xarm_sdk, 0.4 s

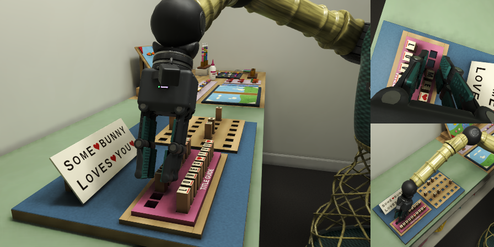R 841 315 845, 19 39 -90, 91 -42 1, 26. Camera 866 703 1036, -16 -94 -30, -99 16 1
arm.set_servo_cartesian([841.3, 314.9, 845.4, 179.5, -25.5, 65.3])
arm.set_gripper_position(199)

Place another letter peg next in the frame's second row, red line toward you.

arm.set_servo_cartesian([838.1, 306.8, 871.0, 179.2, -25.1, 59.8])
